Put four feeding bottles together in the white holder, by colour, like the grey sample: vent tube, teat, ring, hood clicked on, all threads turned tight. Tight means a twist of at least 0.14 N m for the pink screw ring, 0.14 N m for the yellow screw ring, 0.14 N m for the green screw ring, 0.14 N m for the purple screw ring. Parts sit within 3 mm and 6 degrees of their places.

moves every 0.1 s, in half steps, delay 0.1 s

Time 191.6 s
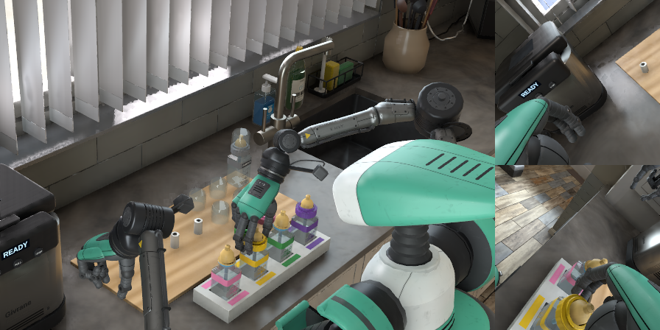C532 R525762597500600501448501414052t515513624i524580625m507580625r490541563l478540557e615697633 L461734522500600500577500437034t515478624i523429625m506429625r490460566l478461559e498724433

R501498497500392500500r500500502
R501500497500392500500r500500502l501500501
R499500498502392499500e406510466
R499500498503392498500r500499501
R499500498503394498500l500499501
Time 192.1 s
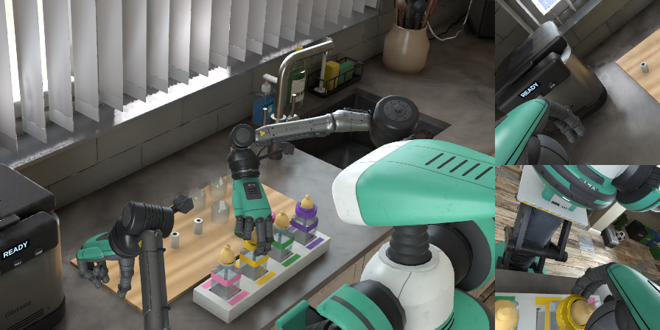C532 R525762597499600499541500409052t515513624i524580625m507580625r490541566l479540559e592704630 L461734523500600500577500437034t515478624i523429625m506429625r490460566l478461559e498724433

R500500500503394498500
R500500500502392499500e447480453
R500500500502392499500e464452445
R500498500504392500500
R500498500504392500500e488470470
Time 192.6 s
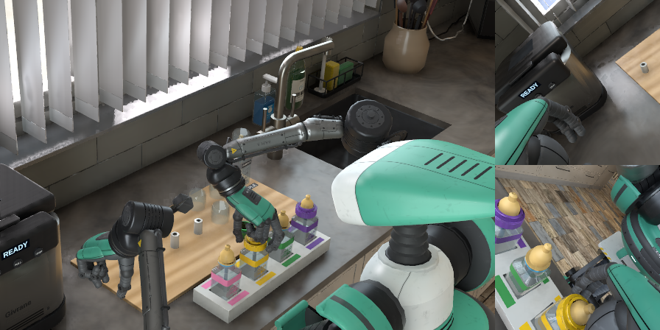C532 R525762597500600499598500481052t515513624i524580625m507580625r490540566l478539560e577701619 L461734523500600500577500437034t515478624i523429625m506429625r490460566l478461559e498724433

R500498500503392501500e501464476
R500500500502394499500e513456480
R500498500502394499500
R502498499502392499500e537460499
R502500499502392499500e548456501
